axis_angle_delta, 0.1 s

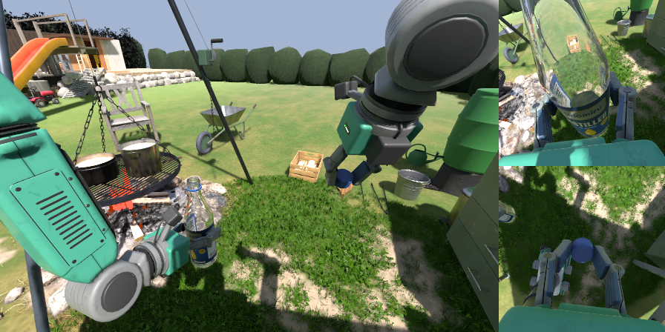R 435 -164 390, 41 0 -91, 0 -100 0, 31. L 498 108 214, 84 -45 -30, -48 -88 0, 64. Base. Head 0 27. Camera 136 -2 567, 89 0 -46, 0 -100 0

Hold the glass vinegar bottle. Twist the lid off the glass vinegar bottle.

right position: -0.1 0.0 0.0; rotation: -0.38 -0.93 -0.01 0.1; gripper: 2.1
left position: -0.1 0.0 0.1; rotation: -0.71 -0.63 0.33 0.1; gripper: 5.4
